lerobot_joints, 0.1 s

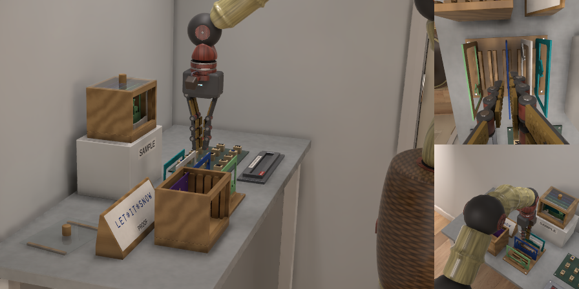R joints -14 21 24 83 -1 51 101, 635 152 165, 0 -1 -100, 100 6 0, 8. Torso joints 247. Base. Camera 12 1742 663, 33 -90 -28, -94 -35 3
{"j1.pos": -14.3, "j2.pos": 21.3, "j3.pos": 24.3, "j4.pos": 83.4, "j5.pos": -0.6, "j6.pos": 50.6, "j7.pos": 101.1, "grip.pos": 6, "t1.pos": 247.5, "forward.pos": 0.0, "left.pos": 0.0, "turn_left.pos": 0.0}

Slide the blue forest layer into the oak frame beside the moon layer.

{"j1.pos": -14.3, "j2.pos": 22.3, "j3.pos": 25.0, "j4.pos": 83.2, "j5.pos": -0.7, "j6.pos": 49.1, "j7.pos": 101.2, "grip.pos": 13, "t1.pos": 247.4, "forward.pos": 0.0, "left.pos": 0.0, "turn_left.pos": 0.0}
